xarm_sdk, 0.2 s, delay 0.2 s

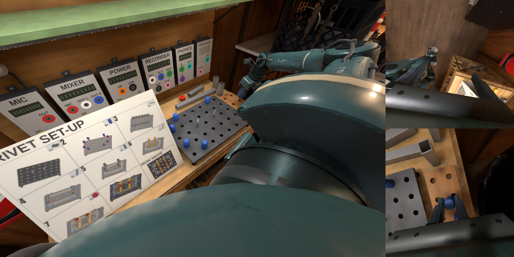R 328 -727 84, 33 -7 -94, -20 -98 0, 24. L 273 309 213, 1 -1 -100, 100 -7 1, 110. Base. Head -49 48. Camera 82 -60 550, 44 -50 -75, -75 -66 0
right.set_servo_cartesian([328.1, -726.6, 84.4, -180.0, -19.7, -11.8])
right.set_gripper_position(185)
left.set_servo_cartesian([272.9, 308.8, 212.9, 179.4, 0.2, 86.0])
left.set_gripper_position(850)
base.move(0.0, 0.0, 0.0)
head.move(-48.7, 48.1)

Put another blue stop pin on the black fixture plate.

right.set_servo_cartesian([288.8, -644.5, 102.0, -180.3, -19.8, -24.7])
right.set_gripper_position(0)
left.set_servo_cartesian([272.6, 309.1, 212.8, 179.4, 0.3, 86.0])
base.move(-0.2, 0.0, 0.0)
